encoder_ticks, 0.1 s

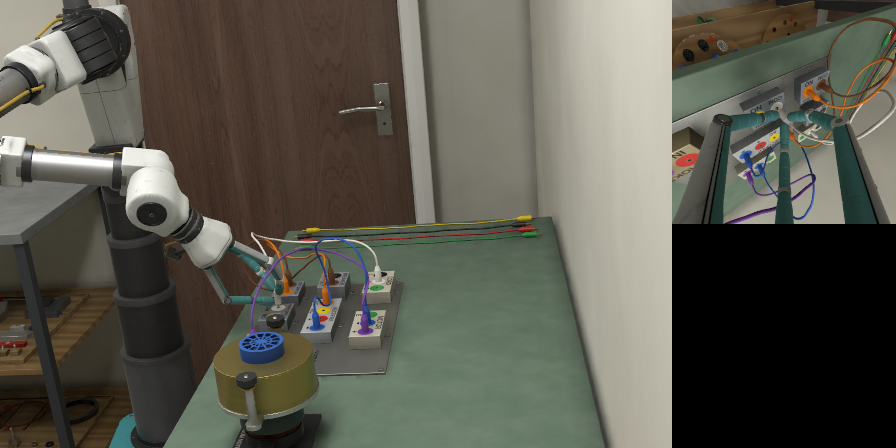R joints 108 124 -131 128 89 -40 -41, 345 -463 59, 54 36 -76, 59 48 65, 12, tips 0 -15 199, 10 7 198, -8 6 198. Torso joints 458. Base. Camera 516 -1955 664, -3 95 -31, 99 0 -11
3275,3455,554,3499,3061,1594,1585,12,0,-15,199,10,7,198,-8,6,198,458,0,0,2048

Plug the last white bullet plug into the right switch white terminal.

3276,3452,550,3498,3057,1596,1589,0,0,-15,199,2,4,196,1,3,195,458,0,0,2048
